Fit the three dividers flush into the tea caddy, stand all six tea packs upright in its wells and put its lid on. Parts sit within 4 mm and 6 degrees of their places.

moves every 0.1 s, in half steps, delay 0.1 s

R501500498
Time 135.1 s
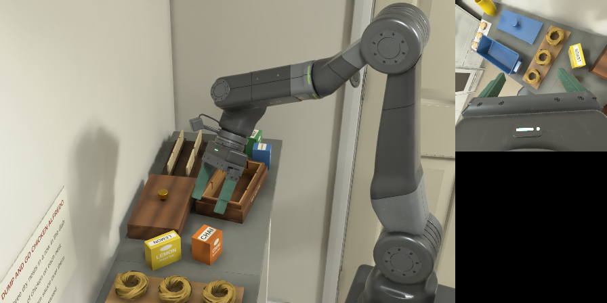C531 R491703533465582454457530585110e574601516

B502496506
B506487520
B511476538
B516466552
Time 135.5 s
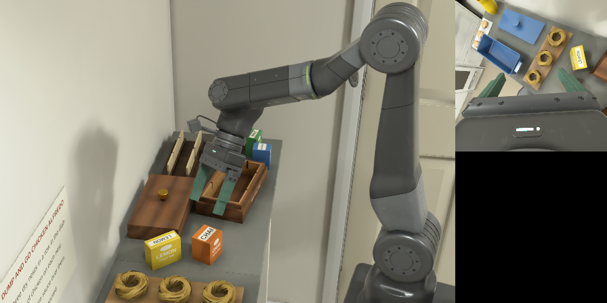C531 R489703531467582453454530584110e573601517

B519462559
B518463558
B515469549
B510479534
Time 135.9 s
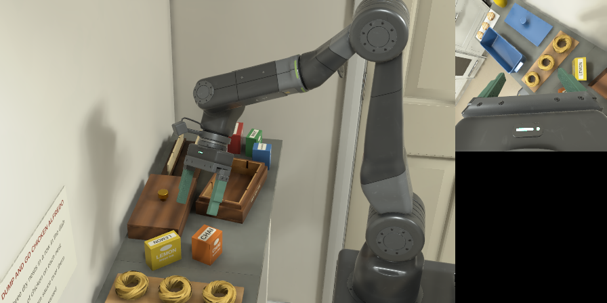C531 R484703530476582447441530575110e569601528

R502498496 B504491515
hold
hold
hold
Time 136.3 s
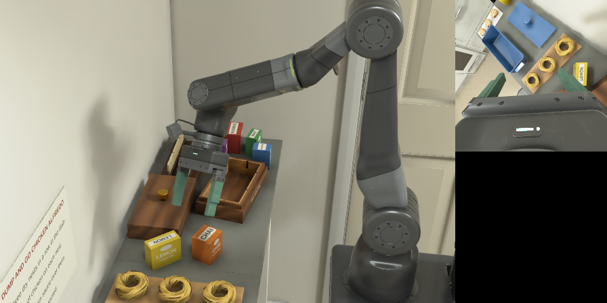C531 R483702528478582447438530572110e568601532

hold
hold
hold
hold
R494506518506498501500
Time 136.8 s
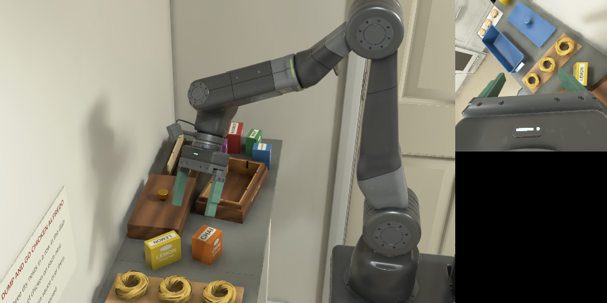C531 R483703528478582447438530572110e568601532

R486514537513496503500
R476524563520494502500
R470530584527492501493
R467532599531488503500
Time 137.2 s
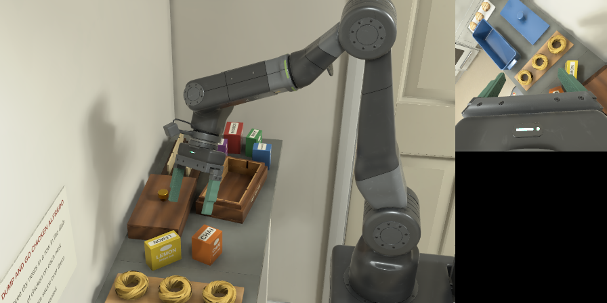C531 R480705536478586453435524573110e564602534

R469532605532488502478
R469528608532486502500
R470524609533486499480
R474520611534486498500
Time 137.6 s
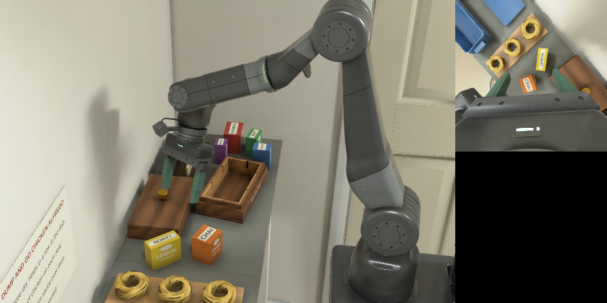C531 R472713561481595474428505569078e551606540

R475516613534484498485
R478512613532482498500
R480508614533482496485
R482506615532482495500
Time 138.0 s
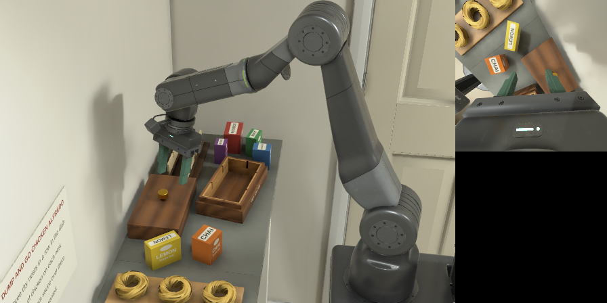C531 R468716582485599492421493561059e544610545

R484504616533480494485
R485502615532480492500
R487502614532480492497
R488506615531478490500
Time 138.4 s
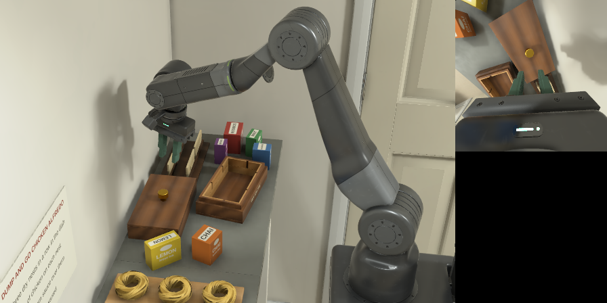C531 R463717610490598515412485544025e534617554

R491510616531476488500
R492516614530476486500
R494522610530478486500
R499538604527480486500
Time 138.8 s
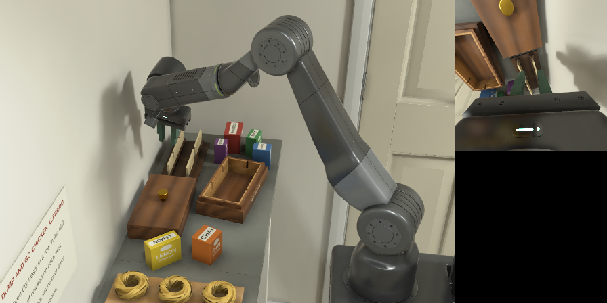C531 R461721634495594534404486525025e526625563

R500552592523484487500
R505562576515490490500
R507566556508496494500
R508556535
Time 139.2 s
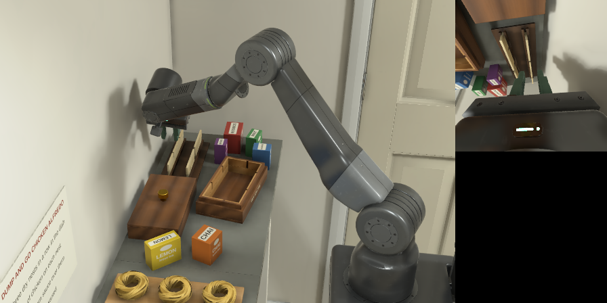C531 R461732653500589546401492514025e520636573

R505540519503500500500
R505518506
R503504500
hold
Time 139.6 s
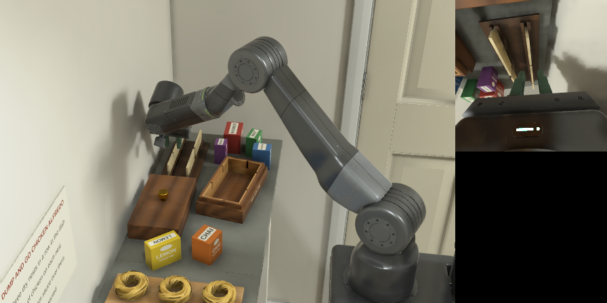C531 R462740657500588547401493514025e518640575

hold
hold
hold
R503496495
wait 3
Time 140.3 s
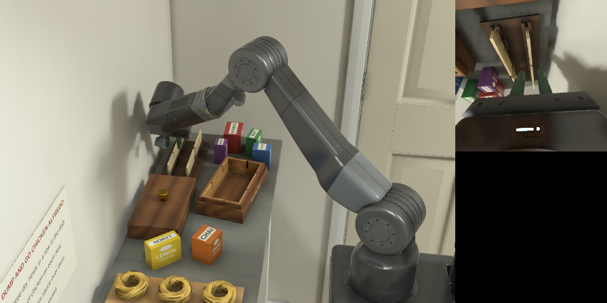C531 R462740657500588547401493514025e518639575

R502510506
R501526514
R501538520
R501542520
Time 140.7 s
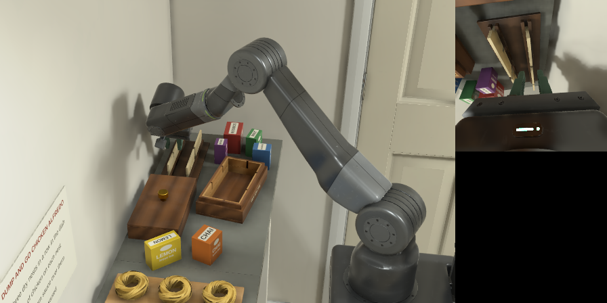C531 R462742658500588547401493514025e517641576

R501536517
R503528513
R502514506
R501502502
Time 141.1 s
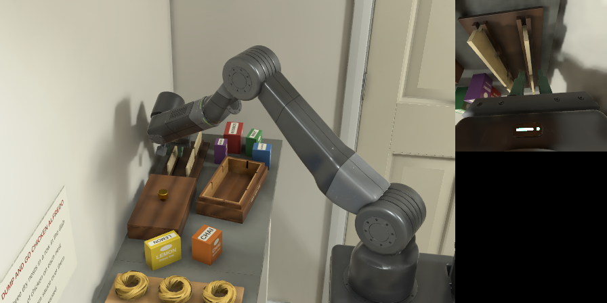C531 R462751662500588547401493514025e515647580

hold
R502498499502500499475
hold
R500498497500500500500
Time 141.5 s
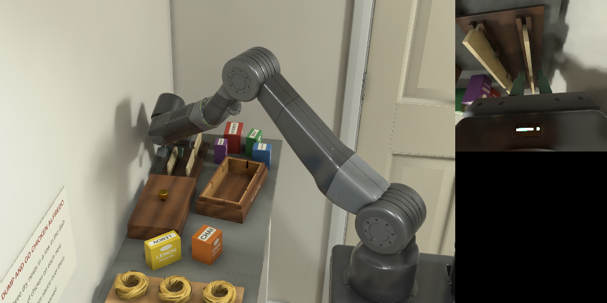C531 R462751663500588547401493514025e515648581

hold
hold
R502498499
hold
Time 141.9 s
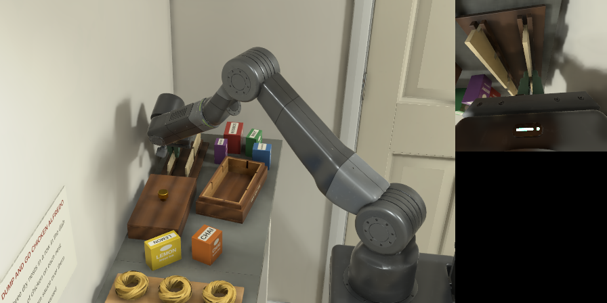C531 R462751663500588547401493514004e515648581

hold
hold
hold
R503480497
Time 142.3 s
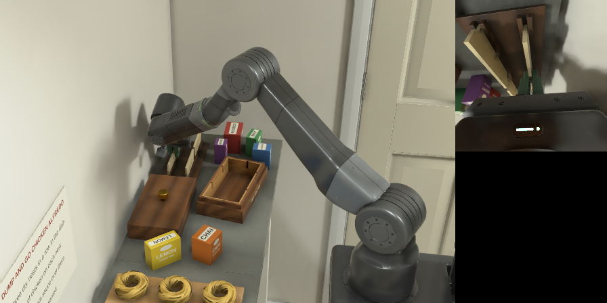C531 R462751663500588547401493514004e515648581

R503458497
R505430493
R511414486499502498500
R530414468500504497500
